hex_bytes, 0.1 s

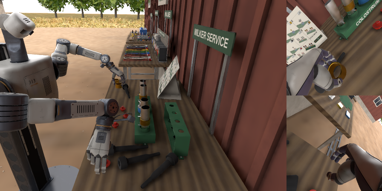R -148 541 508, -11 99 0, -4 0 -100, 36, tips 15 21 125, 24 72 126, 6 72 125, -10 40 66, -22 39 59. L -192 538 1342, 0 100 0, -97 0 23, 47, tips 16 -17 124, 21 -79 126, 3 -79 126, -13 -72 122, -27 -74 109. Base. Camera 641, 1 43 90, 100 -1 0

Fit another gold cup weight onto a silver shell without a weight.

8008008008008008009F88008008008008008008008008008008008008008008008B6771735800800800A9D800800800800800800800800800800800800800800800800800800
